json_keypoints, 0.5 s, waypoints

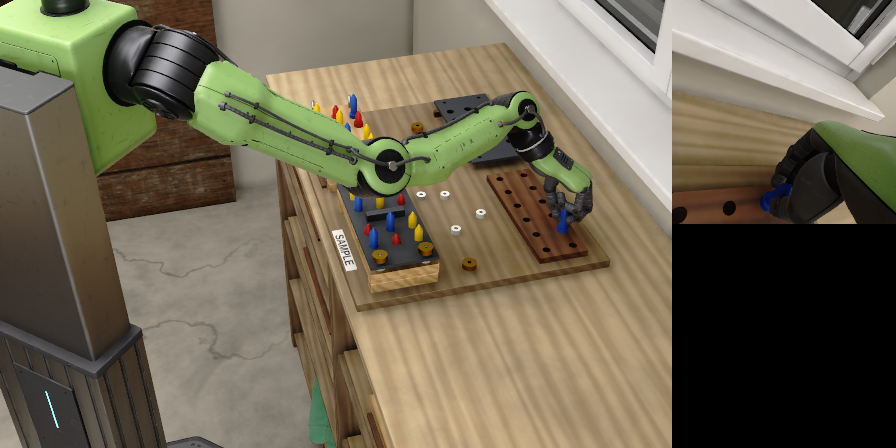R 528 -620 70, 0 0 -100, 14 -99 0, 9, tips 15 34 125, 24 57 125, 6 58 126, -10 40 66. Base. Camera -805 -963 1060, 68 42 -60, 50 -86 -4
{"arm": {"points": [527.9, -619.6, 189.9, 525.9, -605.7, 69.9, 529.8, -633.9, 69.9], "thumb": [14.5, 34.1, 124.7], "index": [24.0, 57.4, 125.4], "middle": [6.3, 57.8, 125.6], "ring": [-9.9, 40.5, 65.9]}, "base": [0.0, 0.0, 0.000]}

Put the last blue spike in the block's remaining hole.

{"arm": {"points": [528.1, -618.5, 205.3, 526.9, -608.7, 85.3, 529.2, -628.6, 85.3], "thumb": [15.4, 40.1, 122.9], "index": [23.3, 53.9, 124.6], "middle": [6.4, 54.6, 124.7], "ring": [-9.9, 40.5, 63.4]}}
